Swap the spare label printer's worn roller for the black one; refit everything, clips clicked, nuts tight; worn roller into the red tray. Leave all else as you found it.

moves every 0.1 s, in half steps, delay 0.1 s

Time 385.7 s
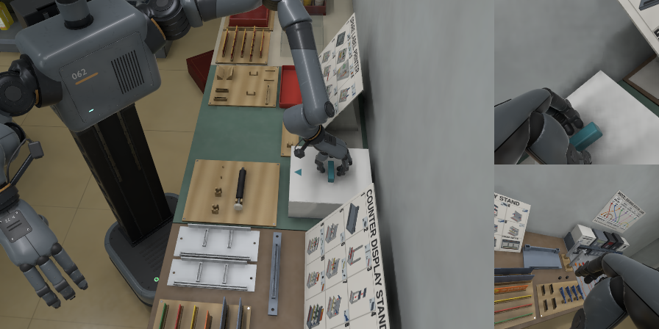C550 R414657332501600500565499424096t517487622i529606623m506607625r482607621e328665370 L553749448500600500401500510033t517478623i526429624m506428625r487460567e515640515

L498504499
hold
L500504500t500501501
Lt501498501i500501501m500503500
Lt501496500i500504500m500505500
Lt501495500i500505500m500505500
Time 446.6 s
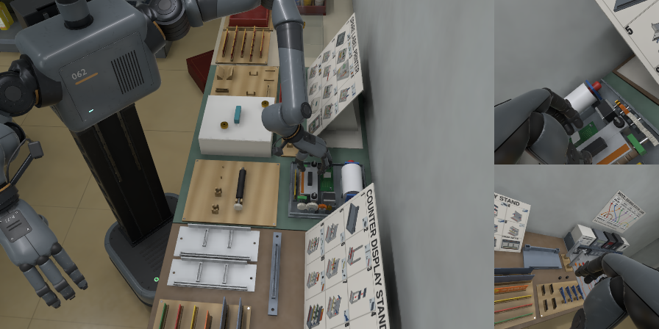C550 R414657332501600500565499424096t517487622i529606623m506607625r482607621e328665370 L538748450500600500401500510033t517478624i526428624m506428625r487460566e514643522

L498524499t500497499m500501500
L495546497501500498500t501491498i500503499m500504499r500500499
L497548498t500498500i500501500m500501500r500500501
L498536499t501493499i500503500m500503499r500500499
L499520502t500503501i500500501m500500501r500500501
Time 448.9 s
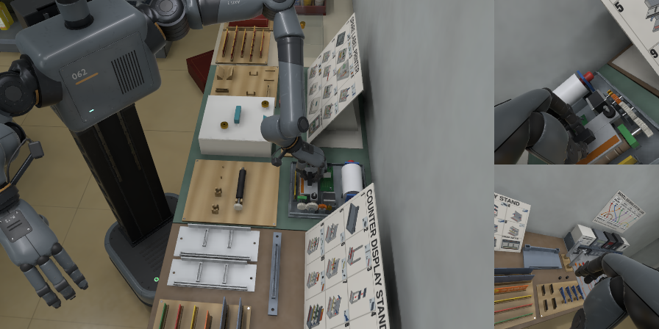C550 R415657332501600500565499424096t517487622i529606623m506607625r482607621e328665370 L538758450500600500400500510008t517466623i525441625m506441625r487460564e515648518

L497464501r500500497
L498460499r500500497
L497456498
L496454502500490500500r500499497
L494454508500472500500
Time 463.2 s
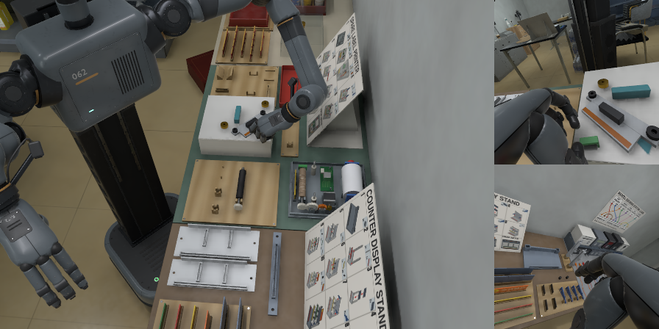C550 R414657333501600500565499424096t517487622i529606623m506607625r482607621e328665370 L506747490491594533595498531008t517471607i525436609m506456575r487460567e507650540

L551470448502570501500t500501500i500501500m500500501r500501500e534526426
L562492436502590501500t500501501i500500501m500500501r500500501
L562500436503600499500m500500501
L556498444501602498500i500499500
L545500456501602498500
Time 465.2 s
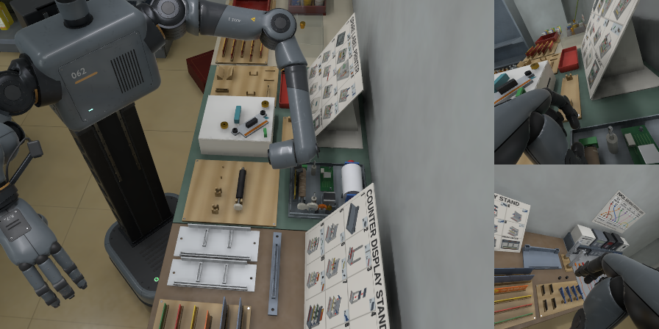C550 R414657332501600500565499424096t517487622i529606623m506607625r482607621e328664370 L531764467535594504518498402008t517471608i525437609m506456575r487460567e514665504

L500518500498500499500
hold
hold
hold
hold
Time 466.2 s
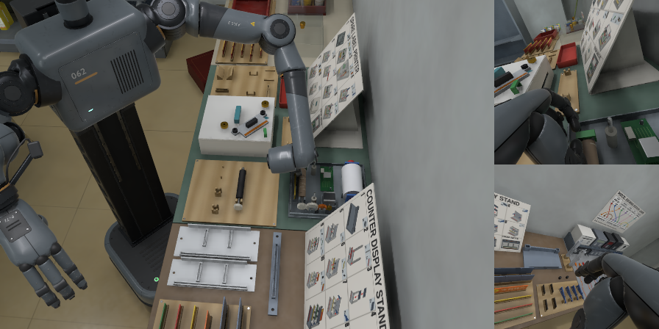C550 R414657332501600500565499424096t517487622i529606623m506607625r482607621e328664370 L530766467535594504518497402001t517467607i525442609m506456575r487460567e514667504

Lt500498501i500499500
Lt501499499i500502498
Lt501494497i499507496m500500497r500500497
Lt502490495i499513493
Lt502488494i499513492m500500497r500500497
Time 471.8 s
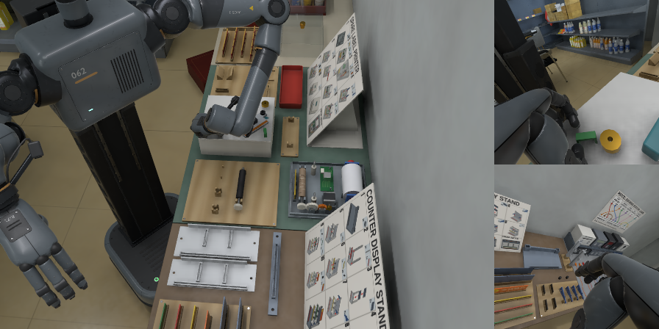C550 R414657332501600500565499424096t517487622i529606623m506607625r482607621e328664370 L460754499519593530588497452011t517473608i526434609m506456575r487460566e511663529

L499466502
L497468501
L498478499
hold
hold
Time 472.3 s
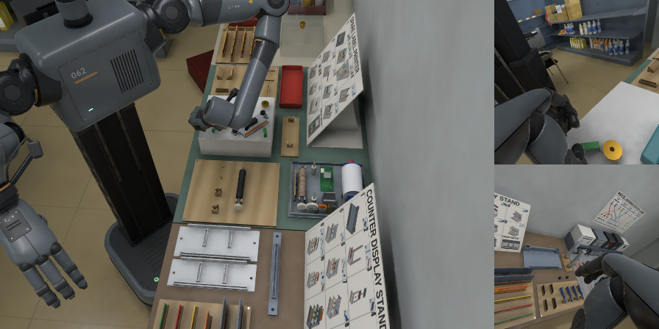C550 R414657332501600500565499424096t517487622i529606623m506607625r482607621e328664370 L460747499519593530587497452011t517473608i526434609m506456575r487460566e511659531

hold
Lt500501501i500499502m500500501
Lt500506508i501491510m500499512
Lt499520515i502476516m500490532
Lt500533513i503468512m500461545
Lt500531506i502474504m500440535
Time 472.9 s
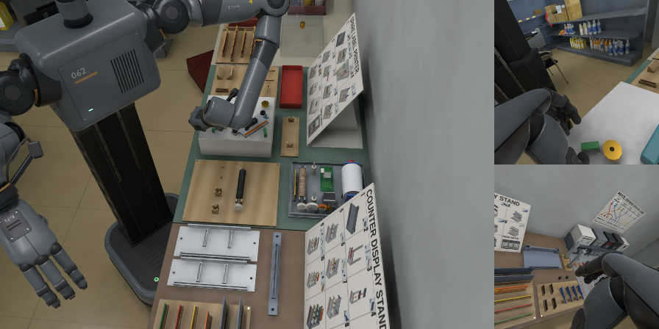C550 R414657332501600500565499424096t517487622i529606623m506607625r482607621e328664370 L460747499519593530588497452049t516493623i528409625m506445609r487460566e511659531

Lt501519500m500455516
Lt500508498i501494498m500472501
Lt500503499m500489499
hold
hold
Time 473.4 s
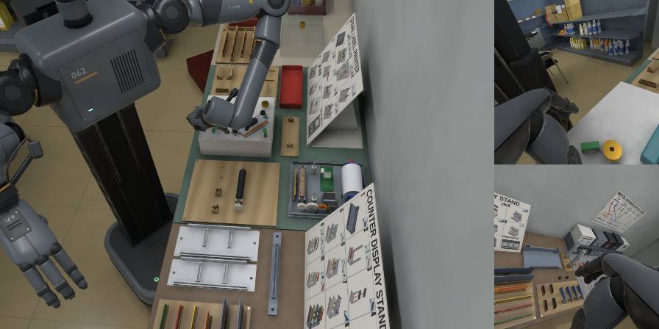C550 R414657332501600500565499424096t517487622i529606623m506607625r482607621e328664370 L460747499519593530588497452096t517513622i529397624m506393624r487460566e511659531

L511484495497506501500t500491502i500502500m500504500
L524472487496514499500t500485502i499507500m500510500
L553478469491534496500t500484501i499510500m500512500
L584492449485556494500t500488500i499508499m500512500
L601500439482566495500t500490500i499508499m500512500
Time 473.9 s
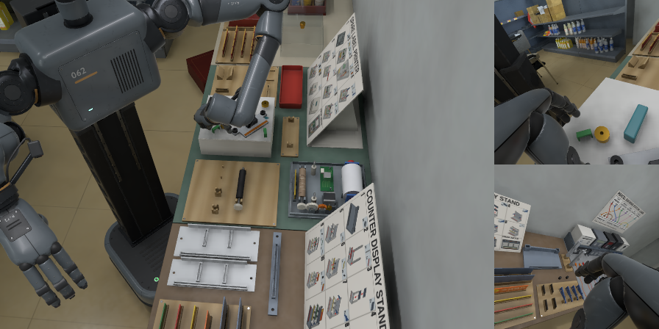C550 R414657333501600500565499424096t517487622i529606623m506607625r482607621e328664370 L471743492527595517573491432072t517496624i528408625m506406624r487460566e512655529

L605502436482570495500t500488500i499510500m500512500
L604500438481574496500t500485500i499512500m500512500
L607500440478582500500i499512500m500512500
L606500442476586503500t500491500i499512500m500512500
L609500441475590507500t500502500i500501500m500501500
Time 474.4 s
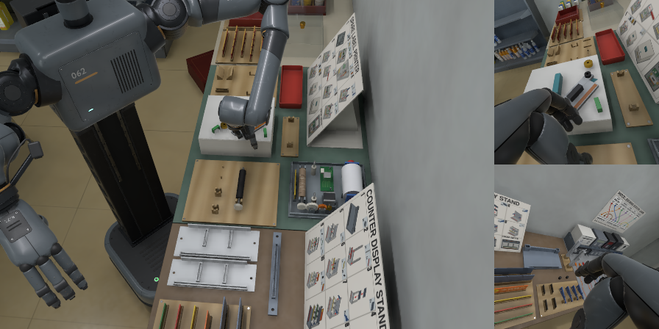C550 R414657332501600500565499424096t517487622i529606623m506607625r482607621e328664370 L500743474526594478512474404037t517478624i526425625m506425625r487460566e512649529

L609500441476596513500t500497499i500502499m500502499r500500499
L606500442477600516500t500499500i500503500m500503500r500500501
L593500450479596520500t500496500r500500501e486470524
L580500458485592521500i500504500m500504500
L571500461490588522500t500498500i500501500m500501500
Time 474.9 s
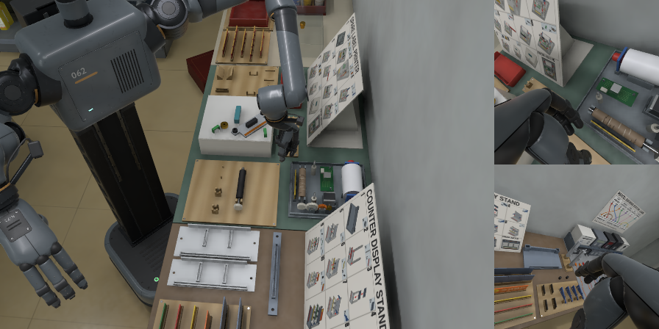C550 R414657333501600500565499424096t517487622i529606623m506607625r482607621e328664370 L523743459479588458442454433030t517476624i526430625m506429624r487460567e509641535

L561502464491588523500t500494499i500503499m500503499r500500498
L553504466495588525500t500499500i500501500m500501500r500500499
L548506470499592526500t500496499i500503500m500502500r500500499
L539514471502588526500t500502500i500500501m500500501r500500501
L525536478502568518500
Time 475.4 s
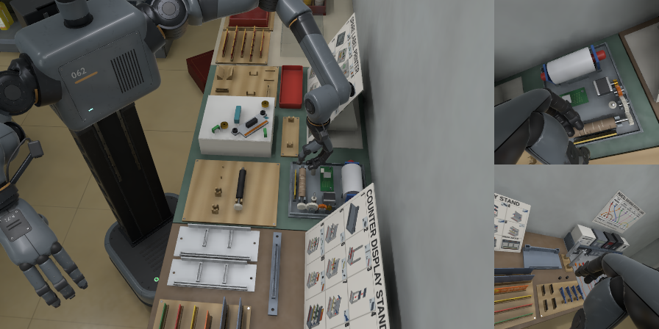C550 R415657333501600500565499424096t517487622i529606623m506607625r482607621e328664370 L536744451436577493424436492023t517472623i525432625m506431624r487460566e513651525

L512556486500544510500i500499500
L505564496499520504500
L502556501
L498534503
hold
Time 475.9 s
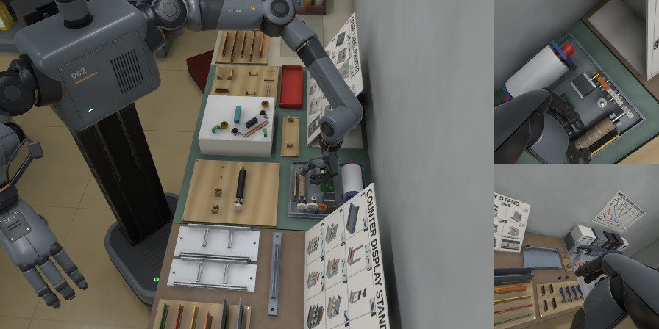C550 R415657332501600500565499424096t517487622i529606623m506607625r482607621e328664370 L537758450432573507428431507026t517474623i525431625m506431625r487460567e514661517

hold
hold
hold
L497522501
L493544500
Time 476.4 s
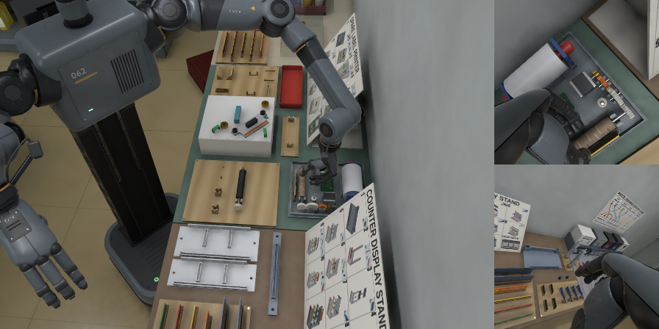C550 R414657332501600500565499424096t517487622i529606623m506607625r482607621e328664370 L537759450432573506427432507026t517474623i525431625m506431625r487460567e514662517

L484544501
L482530502
L486516503
hold
hold
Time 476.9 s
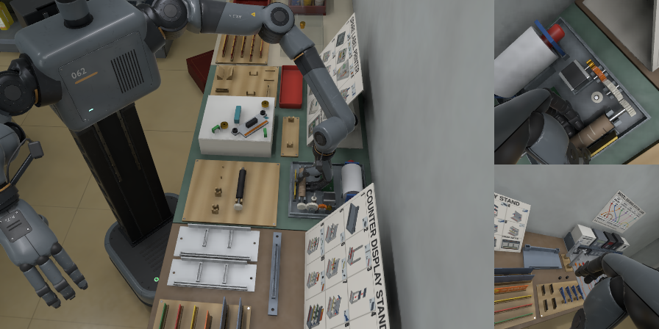C550 R414657332501600500565499424096t517487622i529606623m506607625r482607621e328664370 L534766451432573506427432507026t517474623i525431625m506432625r487460567e514665516

hold
Lt500498501i500503500m500503500
Lt500496501i500505500m500505500
Lt500495500i499505500m500505500
Lt500499500i499505500m500505500
Li499506500m500501500
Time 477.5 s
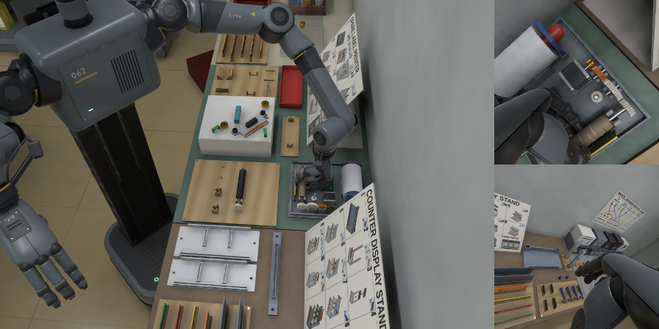C550 R414657332501600500565499424096t517487622i529606623m506607625r482607621e328664370 L534767451432573506427432507020t517472624i525436625m506436625r487460567e514665516

Lt501491498i500503499m500504498r500500499
Lt502483496i500506498m500507497r500500497
Lt502477493i499508497m500509496
L498498499r500500497
L500488500t502478493i499510497m500510496r500500497
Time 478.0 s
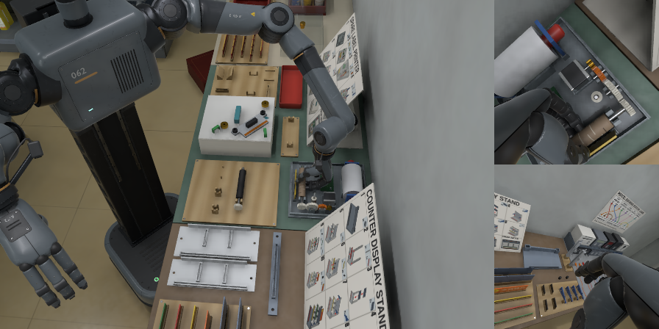C550 R414657332501600500565499424096t517487622i529606623m506607625r482607621e328664370 L534766451432573507427432507017t516470624i525437625m506437625r487460564e514665516

L500470500r500500497
L500442500i499511496r500500497
L499420502
L498408510501492498500r500499497e500438532
L498410528501478496500
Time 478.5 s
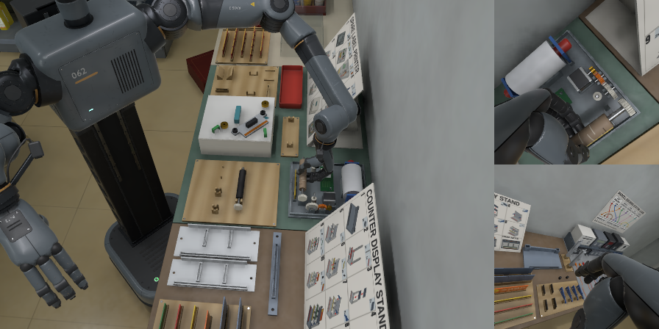C550 R414657332501600500565499424096t517487622i529606623m506607625r482607621e328664370 L533750451433574505426433505016t516470624i525437625m506437625r487459559e514655522

L493440570502446490500
L485474613504416483500r500499499
L482494636508400481500
L480494637513394482500
L481496633516392484500
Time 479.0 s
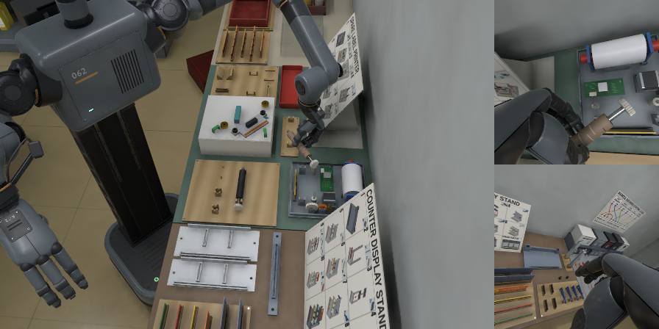C550 R415657333501600500565499424096t517487622i529606623m506607625r482607621e328664370 L531743478457583466435445447016t516470624i525437625m506437625r487458557e502636545

L483498630518392488500
L487498627521392490500
L491498630523392494500
L495500630524392500500
L500500626524390504500
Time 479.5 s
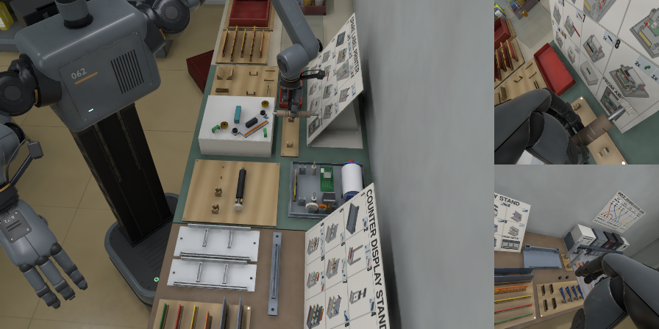C550 R414657332501600500565499424096t517487622i529606623m506607625r482607621e328664370 L529742513503593463511463408016t516470624i525437625m506437625r487458557e491625554

L506498625523388509500
L507498624520390514500
L512500623516392516500
L514500627514392519500
L518500625510394521500
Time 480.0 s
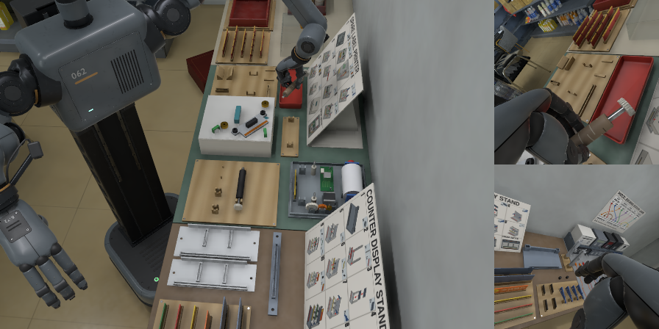C550 R414657332501600500565499424096t517487622i529606623m506607625r482607621e328664370 L532743548514599492591484461016t516470624i525437625m506437625r487458557e492627554

L519502620505398521500
L518522593503420514500
L513546558500450507500
L506560526501476503500e530562482
L502560508e520550485
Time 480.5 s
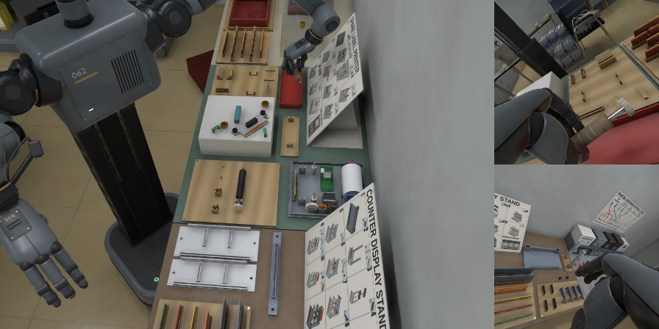C550 R415657333501600500565499424096t517487622i529606623m506607625r482607621e328664370 L535751570502600500598498522016t516470624i525437625m506437625r487458557e500643551

L502538497e510528492
hold
hold
hold
hold
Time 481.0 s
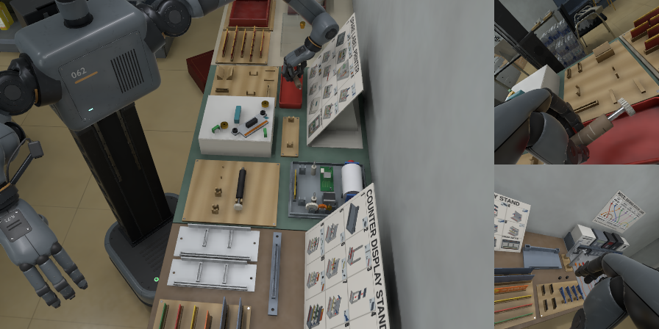C550 R414657333501600500565499424096t517487622i529606623m506607625r482607621e328664370 L535756569503600501598497522016t516470624i525437625m506437625r487458557e501647550

hold
hold
hold
hold
L499520504500506500500
L498542510500512500500t504479493r500499499
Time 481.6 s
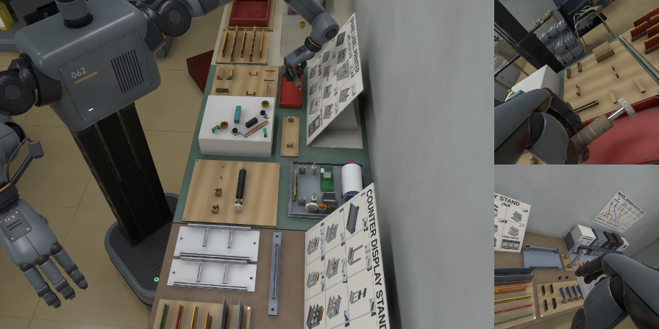C550 R414657332501600500565499424096t517487622i529606623m506607625r482607621e328664370 L535756569504600501598496521016t516470624i525437625m506437625r487458557e501648550

L496558512500514500500
L496558512500512500500
L497548508500508500500
L499532502
L500514500
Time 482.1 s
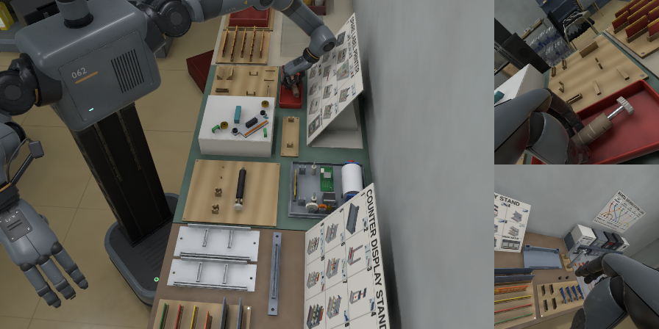C550 R415657333501600500565499424096t517487622i529606623m506607625r482607621e328664370 L534770572503600500599497511016t517470624i525437625m506438624r486457556e502661548

L498504499501500498500
hold
L500498500
hold
hold
L500502500
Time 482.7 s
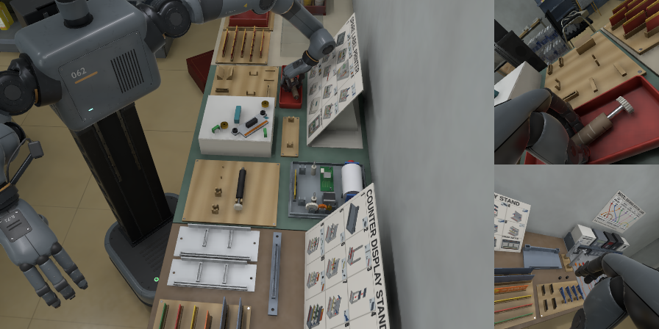C550 R415657333501600500565499424096t517487622i529606623m506607625r482607621e328664370 L534772572504600500599496511016t517470624i525437625m506438624r486457556e502661548

L500506500
Lt501479493
hold
hold
L500502500t501484496i499508498m500507498
L500500500t500494499i500503499m500502499
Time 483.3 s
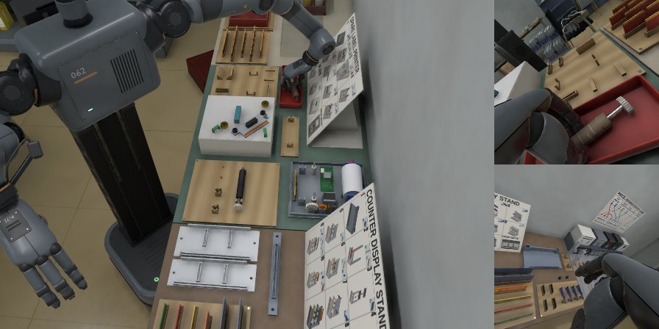C550 R414657332501600500565499424096t517487622i529606623m506607625r482607621e328664370 L534772572504600500599496511016t517471624i525437625m506438624r486457556e502661548

Lt500501500i500499500m500499500
Lt500501500i500499500m500499500
Lt500501500i500498500m500498500
Lt500502500i500498500m500498500
Lt500504500i500495500m500495500r500501502
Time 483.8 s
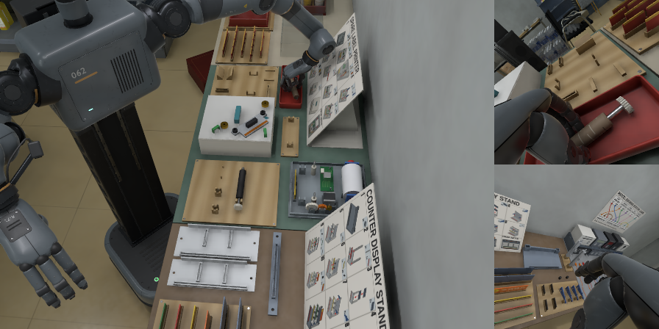C550 R414657332501600500565499424096t517487622i529606623m506607625r482607621e328664370 L534772572504600500599496511021t517473624i525435625m506435625r486457556e502661548

L500496500t500504499i500496500r500501505
L501472498t500504499r500501505
L501442498r500501505
L500412500t500501500r500501505
L498396499499502502500t500499500r500501504
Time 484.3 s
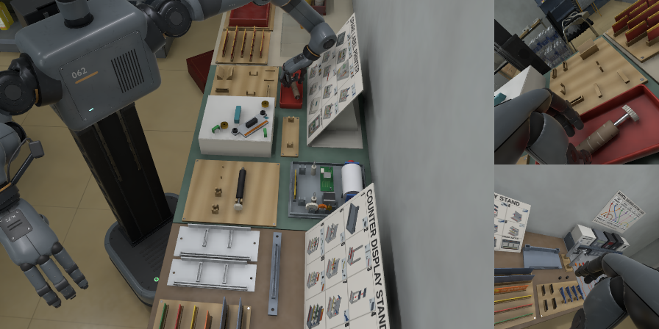C550 R415657333501600500565499424096t517487622i529606623m506607625r482607621e328664370 L535761572504600500599496511030t517477623i526431625m506431625r487459564e501650550

L496398495499514502500r500501503
L492418487501532503500
L488452475501562503500
L484482460501592503500
L478496444501608503500
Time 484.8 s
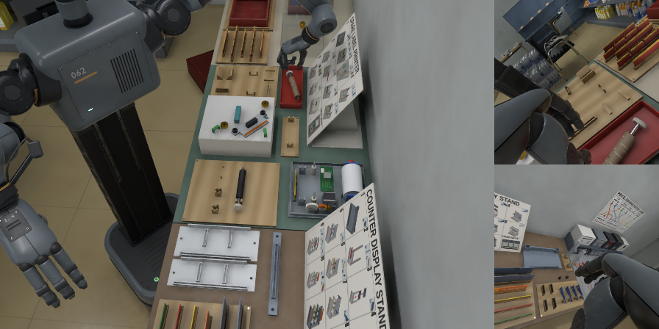C550 R414657333501600500565499424096t517487622i529606623m506607625r482607621e328664370 L532743567503600499595497468029t517476623i526431625m506431625r487460566e495631554

L473500430501612503500
L466500418501612503500e477474508
L462500408502610501500e482482509
L458500396502604501500
L454502388502600501500
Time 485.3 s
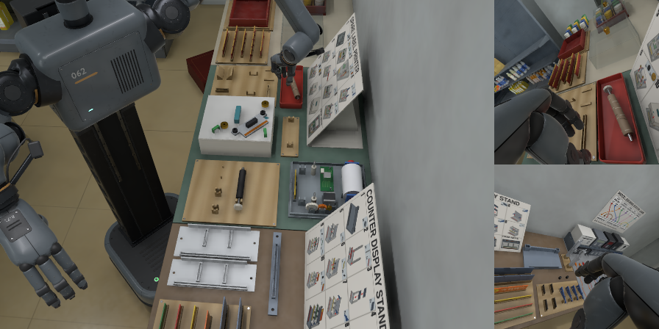C550 R414657332501600500565499424096t517487622i529606623m506607625r482607621e328664370 L523743544500600498521498402029t517476623i526431625m506431625r487460566e490624555

L452502384502596501500
L451502381502592501500
L449502380500584500500
L450502383500576500500
L451500381500572500500
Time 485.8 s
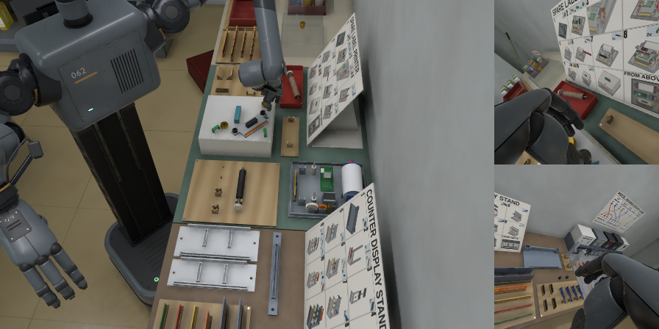C550 R414657332501600500565499424096t517487622i529606623m506607625r482607621e328664370 L509743512499600499442499418029t517476623i526431625m506431625r487460566e497630551

L451500381500570500500
L450502383501566498500
L448502381498562499500e549564432
L449502380498560499500e546560423
L449500380500560500500e540558414
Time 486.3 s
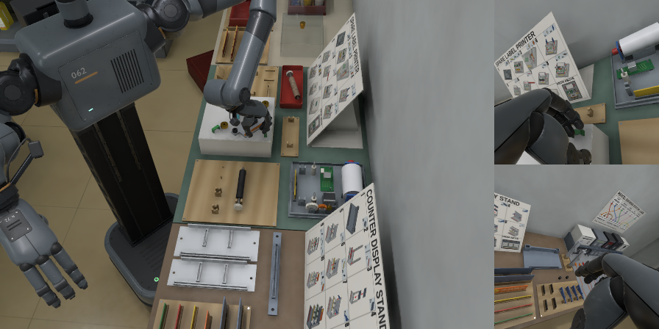C550 R414657333501600500565499424096t517487622i529606623m506607625r482607621e328664370 L495743480500600500406500467029t517476623i526431625m506431625r487460566e510647534

L450502383500558500500
L454506388500554500500
L465530417500540500500
L478556451497524501500
L489568480497512501500
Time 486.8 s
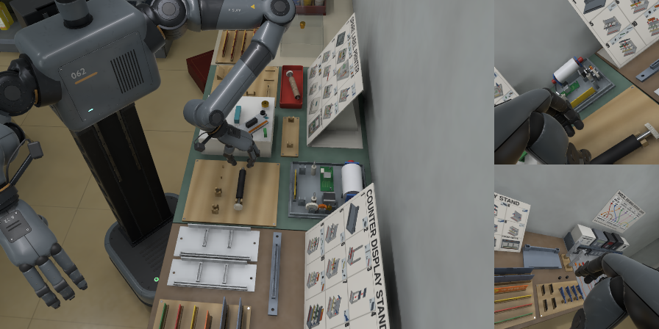C550 R414657332501600500565499424096t517487622i529606623m506607625r482607621e328664370 L485749455500600501400500508029t517476623i526431625m506431625r487460566e515661514

L499564497
L502540504
L501514503
hold
hold
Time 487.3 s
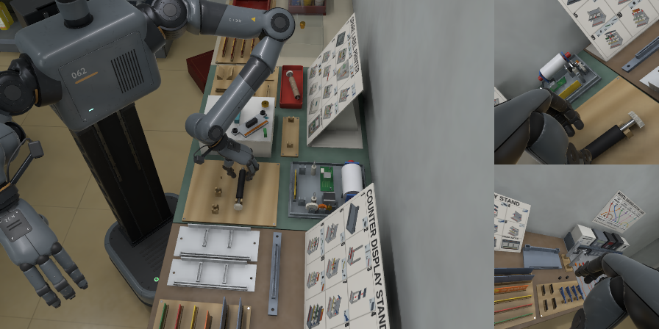C550 R414657332501600500565499424096t517487622i529606623m506607625r482607621e328664370 L484758454500600500400500510029t517476623i526431625m506431625r487460566e514667512

hold
hold
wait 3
L498526499i500499500m500499500
L497552498
L497556498
